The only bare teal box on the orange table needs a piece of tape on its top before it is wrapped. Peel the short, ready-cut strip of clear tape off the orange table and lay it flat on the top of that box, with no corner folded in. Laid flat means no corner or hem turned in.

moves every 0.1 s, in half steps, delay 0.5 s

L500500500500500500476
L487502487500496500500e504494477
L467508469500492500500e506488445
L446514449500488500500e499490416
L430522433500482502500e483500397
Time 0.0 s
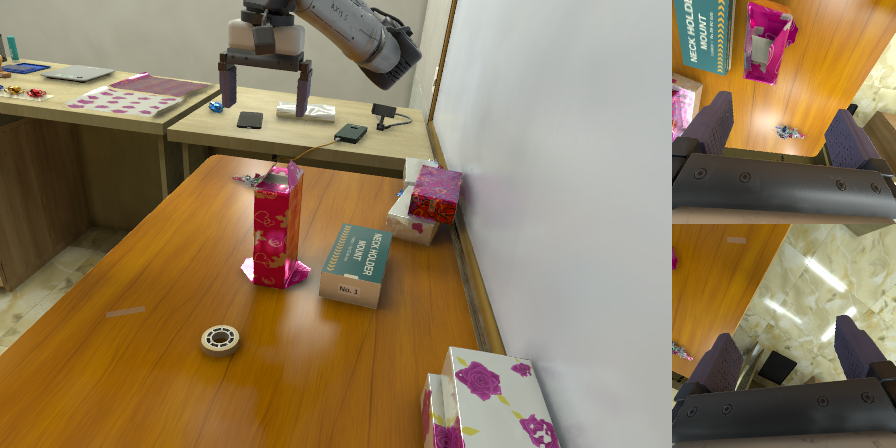C529 R393535374519598490422508438094e306504398 L482543409500600500400500509094e529527468

L422530426500480502500e466508391
L420536426498480502500e457512398
L420542428498480500500e454510406
L424550432500478500500e453504415
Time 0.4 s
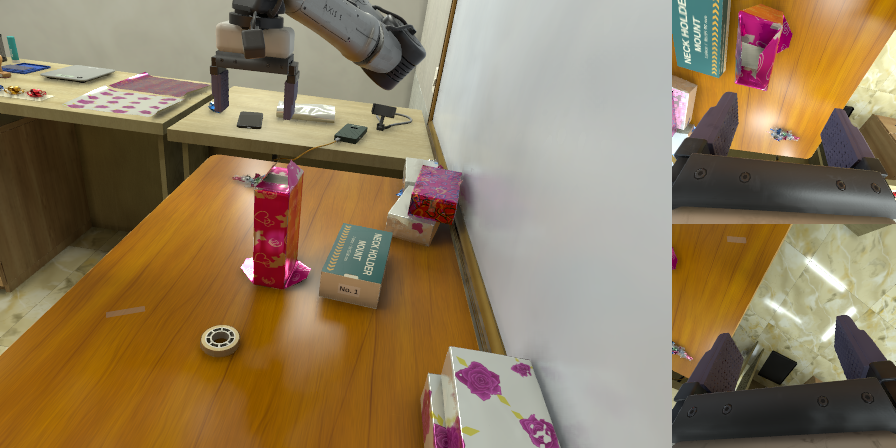C529 R393535374519598490422509438094e306504398 L477544405501600500400500505080e530526462

L428558433500478502500e452504427
L433568437498480502500e442522446
L438578444498480502500e434538467
L443588454500480502500
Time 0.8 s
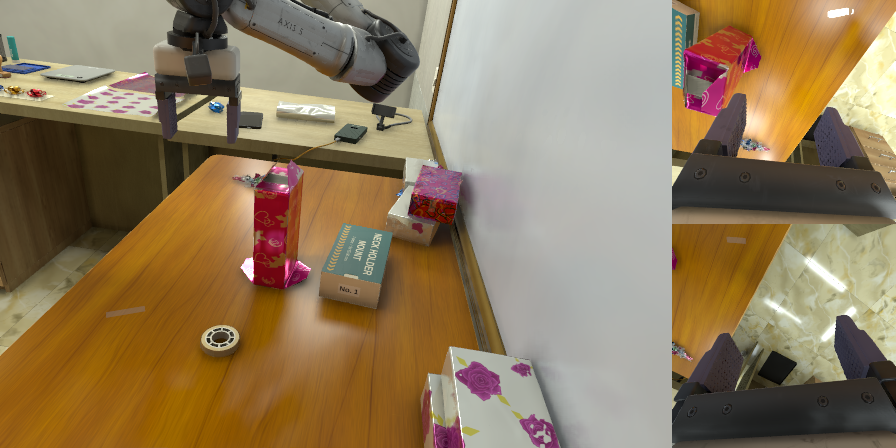C529 R393535374519598490422508438094e306504398 L461551390500600500400500490070e524527441

L454598461500480502500
L464604468498480500500
L476602478498484500500
L483594488
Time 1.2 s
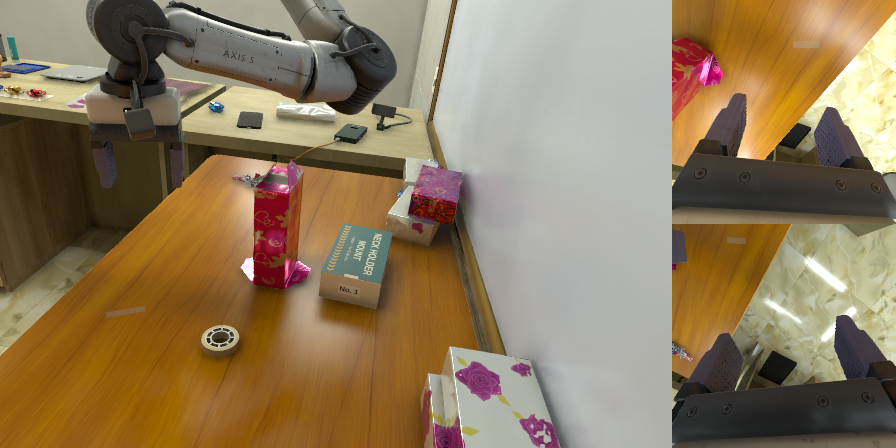C529 R394535374519598490422508438094e306504398 L447564376500600500403500475070e513529425

L491578493e469526515
L496560498
L498538500
L500516500
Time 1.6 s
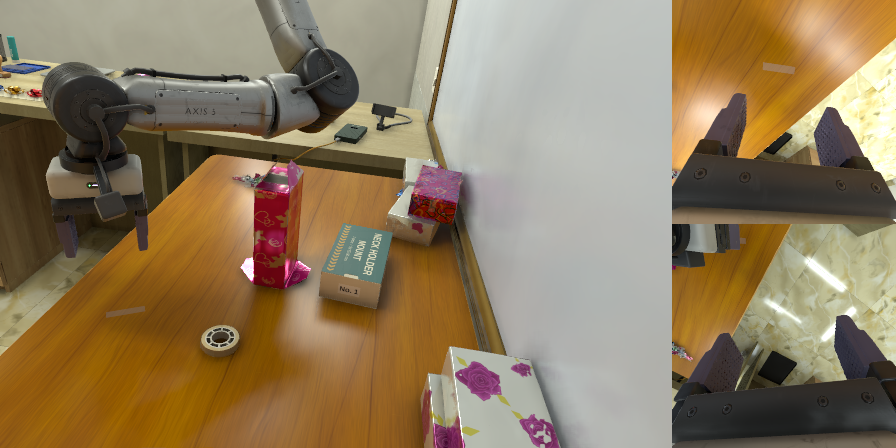C529 R393535374519598490422508438094e306504398 L438587368500600500408500461070e497540423

L500504500
L500500500
hold
Le509492491
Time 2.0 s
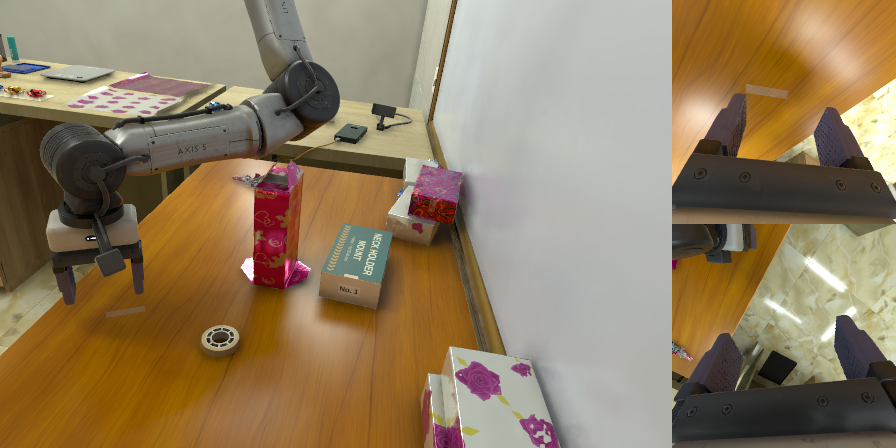C529 R393535374519598490422508438094e306504398 L436599367500600500408500460070e493543425

Le520476476
Le526464465
Le526460463
Le522458461
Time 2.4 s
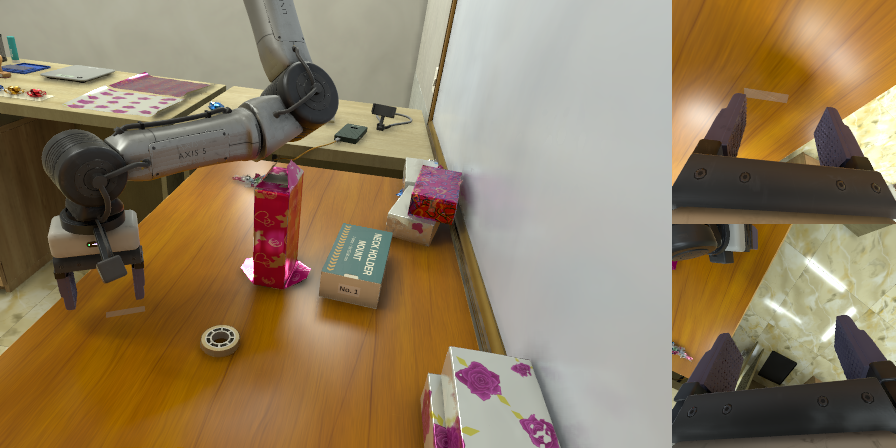C529 R393535374519598490422509438094e306504398 L436600367499600500408499460070e492544426

Le518458462
Le516458462
Le512460464
Le507470475
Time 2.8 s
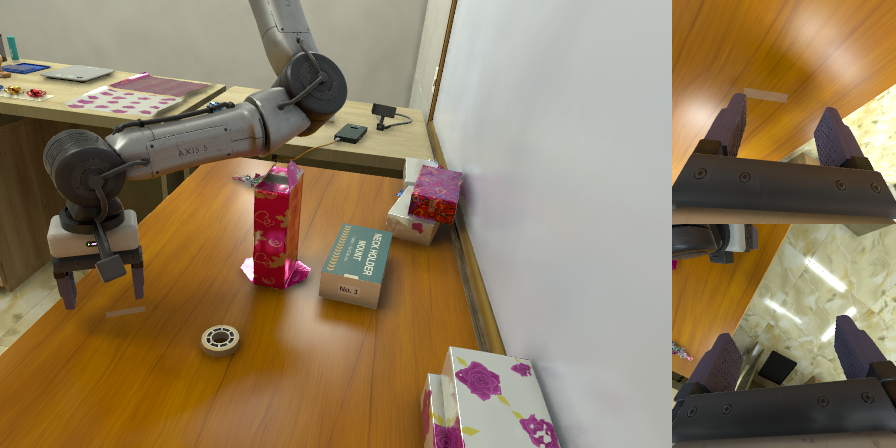C529 R393535374519598490422508438094e306504398 L436600367500600500408500460070e496539421

hold
hold
L502508504
L507516505
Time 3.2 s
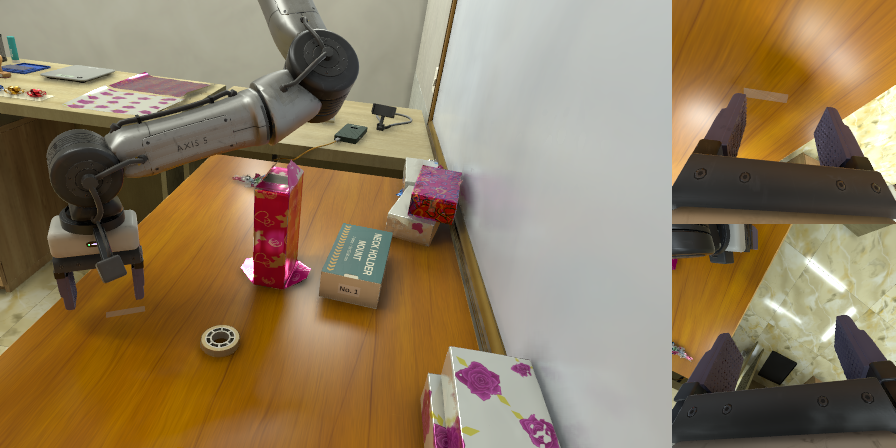C529 R393535374519598490422508438094e306504398 L436600367500600500408499460070e500531413

L509520507
L509520507
L509520507
L509518505
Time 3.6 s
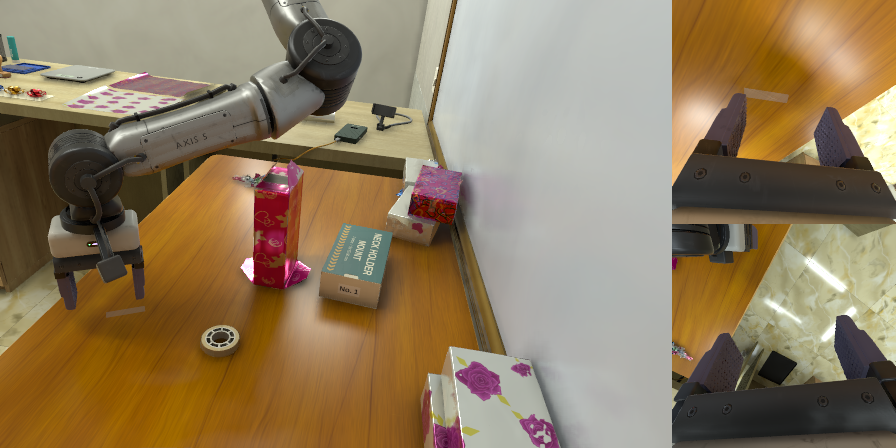C529 R393535374519598490422509438094e306504398 L436600367499600500408499460070e500527410

L504514504
L502510502
hold
hold
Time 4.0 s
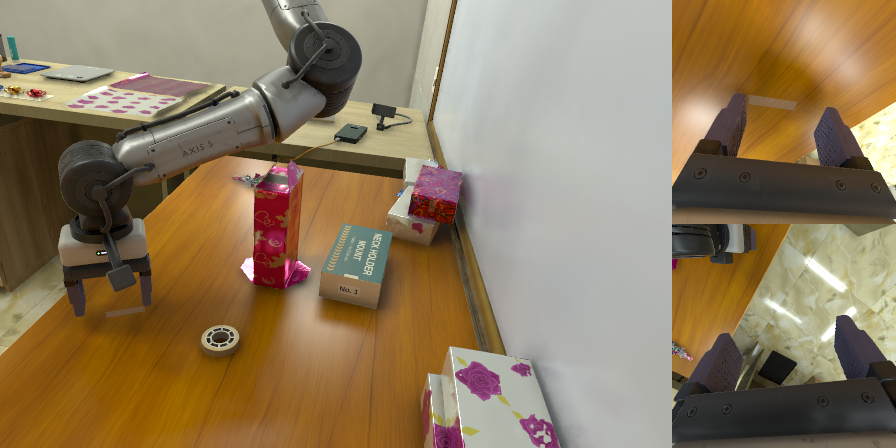C529 R393535374519598490422509438094e306504398 L438605368499600500408499460070e501529412

hold
hold
L500502500
L500504500
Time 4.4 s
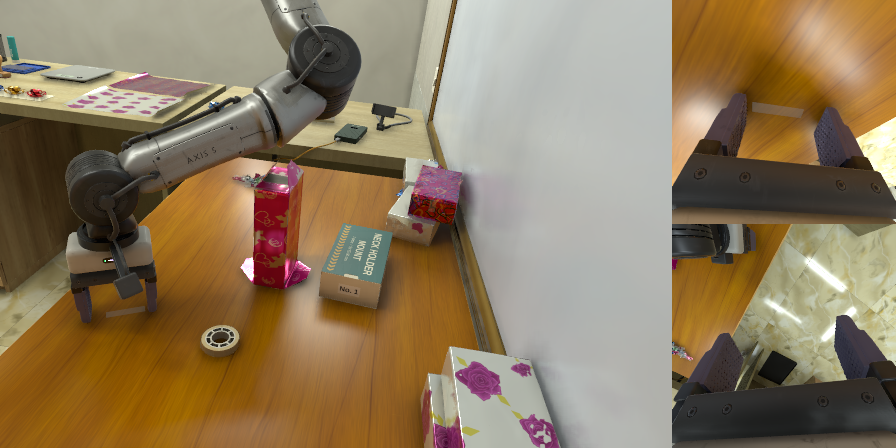C529 R393535374519598490422509438094e306504398 L439607369499600500408499460070e501529413

L500504500
hold
L500502500
L500504500
hold
L498502500
L500502500
